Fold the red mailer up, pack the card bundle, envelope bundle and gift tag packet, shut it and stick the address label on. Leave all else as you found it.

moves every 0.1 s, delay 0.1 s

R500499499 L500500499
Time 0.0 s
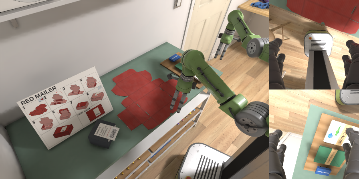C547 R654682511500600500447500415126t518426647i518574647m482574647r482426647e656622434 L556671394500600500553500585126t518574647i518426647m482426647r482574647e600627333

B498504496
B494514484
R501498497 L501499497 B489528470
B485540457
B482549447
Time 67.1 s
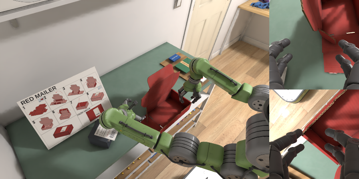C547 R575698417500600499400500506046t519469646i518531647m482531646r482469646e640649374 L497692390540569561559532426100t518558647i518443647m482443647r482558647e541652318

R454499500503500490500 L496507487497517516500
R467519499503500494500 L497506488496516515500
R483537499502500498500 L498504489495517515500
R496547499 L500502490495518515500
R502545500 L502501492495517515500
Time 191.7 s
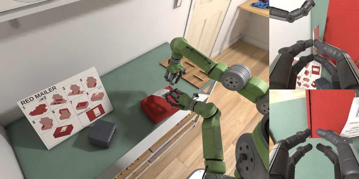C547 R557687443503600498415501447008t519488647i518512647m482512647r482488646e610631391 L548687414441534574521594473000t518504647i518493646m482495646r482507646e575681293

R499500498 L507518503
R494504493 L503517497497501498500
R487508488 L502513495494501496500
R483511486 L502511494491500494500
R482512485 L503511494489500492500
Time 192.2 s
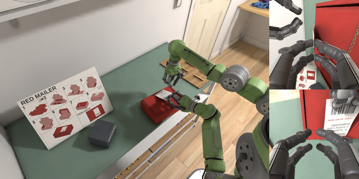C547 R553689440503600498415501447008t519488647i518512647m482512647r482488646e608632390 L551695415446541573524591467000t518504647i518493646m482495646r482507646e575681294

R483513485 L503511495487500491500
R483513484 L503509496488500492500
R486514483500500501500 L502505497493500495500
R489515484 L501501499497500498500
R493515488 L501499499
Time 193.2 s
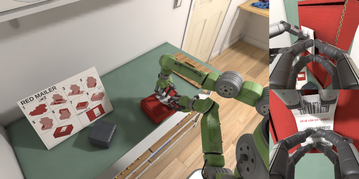C547 R542703430502600498415500447008t519488647i518512647m482511646r482489646e602637386 L553701413451560564534580451000t519505647i518493646m482495646r482506646e575679298

R502517499t499499500
Rm500502502
Rr500499502
Rt499500500i500499500m500502501r500499501
Rt500504499i500493498m500495499r500505499 Lt500492496i500510495m500508497r500491496
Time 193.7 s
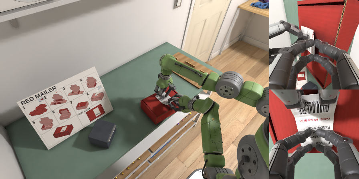C547 R541703430501600499415500447007t519488646i518511646m482510645r482488645e602638386 L553701413451560564534580451000t519505647i518493646m482494646r482506646e575679299

Rt500509497i500487495m500489496r500512496 Lt500497499i500504499m500503499r500497499
Rt500513494i500482491m500483492r500517492 L500498500t500501500i500499500m500499500r500501500
R502515497t500510496i500487494m500488495r500513495 Lt500501500i500499500m500499500r500501500
Rt500506498i500492496m500492497r500508497 L501497500t500502500i500498500m500498500r500502500
Rt500505499i500493497m500493498r500507498 Lt500502500i500497500m500497500r500502500
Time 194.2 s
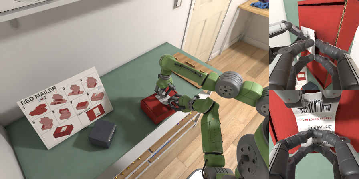C547 R542704431502600499415501447000t519493644i518504644m482505643r482494643e602638386 L553700413451560564534580451000t519507648i518492647m482493647r482508646e575679299

R501514496498500499500t500501501i500498500m500499501r500502501 L501498499t500506499i500494500m500494500r500506499
Ri500499500r500501501 L501498498498502499500t500512498i500490500m500490500r500512499
Rm500500501 L502498497496503498500t500511498i500492500r500512499
Rm500499501 L502498496495504497500t500507497i500495500r500510499
L503498495495504497500r500506499
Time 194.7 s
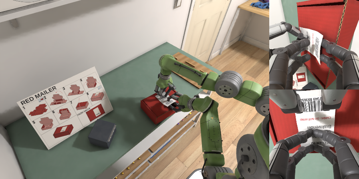C547 R542704431502600498416501447000t519493644i518505644m482505643r482493643e602638386 L553700413454563563534578447022t518521647i518483647m482484647r482521646e575679299

Rt499500501i500499500m500501502r500500502 L504498493495504497500t500500498i500502499m500502499r500502499
Rt499499501i500501501m500502502r500499502 L504498493495505497500t500494499i500507498m500507498r500494499
Rm500503502r500498502 L504498493494505497500t500490498i500512496m500512496r500488497
Rt499498501i500502501m500504502r500497502 L502498495494504497500t500490498i500512496m500511496r500486496
Ri500503501m500505502 L501499498495503496500i500508497r500490497
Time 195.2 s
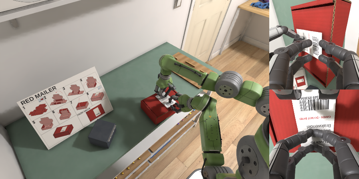C547 R541704431502600499415501447000t519493645i518506645m482505643r482493643e602638386 L555700410462570560533571438009t518515645i518490644m482491644r482515644e575678300

Rt499497502m500505503r500496503 L500500499495503497500t500505502i500490503m500489503r500505503
Rr500497503 Lt500507503
Rt499500501i500499500m500502502r500500502 L499500501499501499500
Ri500499500
Rt499499501r500499502 Li500498501
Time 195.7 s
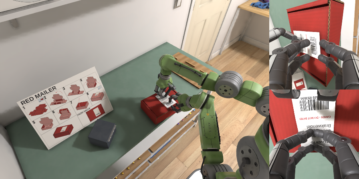C547 R541704431502600499415501447000t519493645i518507645m482506643r482493643e602638386 L555700410467575558533566433019t518518646i518483646m482483646r482517646e574677301

Rt499498501i500501501m500503502r500498502
Ri500502501m500504502r500497502
Rt499497501 L499501501
L498502501
Rt499499501i500501501m500503502r500498502 L498502501
Rt499502500i500497499m500499501r500502501
Ri500496499r500503501
Rr500503500
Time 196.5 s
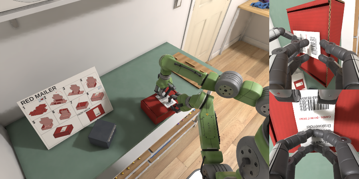C547 R541704431502600499415501447000t519492644i518507644m482505643r482493643e602638386 L555700410467575558533566433021t518518647i518482647m482482646r482518647e574677301

R499501501500500500500t500502500m500497500r500504500
Ri500496498
Rm500496499r500505499
Rr500505499
Ri500496498
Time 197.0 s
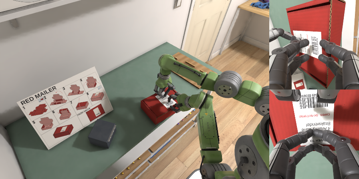C547 R541704431502600499415501447000t519493645i518506644m482505644r482493644e602638386 L554700411467575557533566433021t518518647i518482647m482482646r482518647e574677301

R501499499500500500500
hold
hold
hold
L501500498500499500500t500501500i500499500r500501500
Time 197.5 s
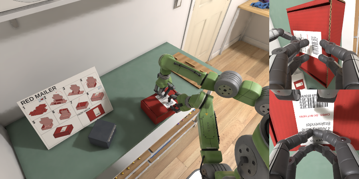C547 R541703431501600499415501447000t519493645i518506644m482506644r482493645e602638386 L554700410467575558533566433021t518518647i518482647m482482646r482518647e574677301

Rt500501499i500498499m500498499r500502499 L506500491502498501500t500505500i500495500m500495501r500505500
Rt500495501i500504501m500505501r500496501 L512499483505496503500r500505500
Rt500490501i500511502m500512502r500489502 L515499477507495504500m500496500
Rt500490501i500512502m500513502r500488502 L517500475508495503500
Rt500493501m500511502r500488502 L515507477507495503500
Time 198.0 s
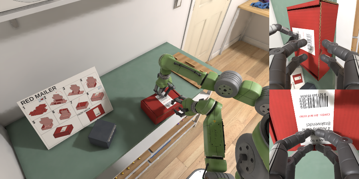C547 R541703431501600499415501447010t519486646i518512646m482512645r482489645e602637386 L559700403461569561534572440030t518523647i518477647m482478647r482522647e575679293

Ri500505501m500508502r500491502 L512514482506496503500
Rm500506501r500493501 L507521490505499502500
Ri500501500m500506501 L502526497
L499526501501502500500
R502502498r500496501 L498524503501502500500
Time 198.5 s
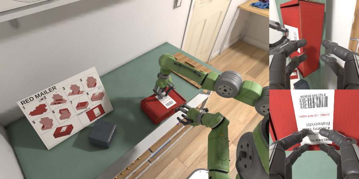C547 R541703431501600499415501447022t519481647i518519647m482519646r482480646e602637386 L563709397456562565534578448030t518523647i518477647m482477646r482523647e573680282

R506507492499500500500m500504502 L496515505
R511512486498500499500r500498501 L495505507
R513511483m500503502 L497501505
R513509483r500498502
R511507485r500498502
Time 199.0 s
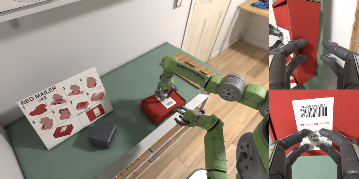C547 R544703427500600499415500447022t519481647i518519647m482519646r482480646e605640383 L561715400457562566533579448030t518523647i518477647m482477646r482523647e573681283

R511506485 L500499500501500500500
R511505485498499498500r500498502
R510505485m500504502
R510505486r500498502
R510505486m500503502
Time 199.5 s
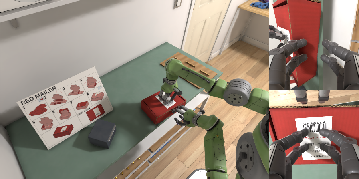C547 R548703420501600499416500446022t519481647i518519647m482520647r482481647e610642378 L561715400457561567533579449030t518523647i518477647m482477646r482523647e573681283

R510505486
R509503487
R507495491m500502501
R503486496m500501501 L500499500
R501479499m500499499r500501499 L497499504
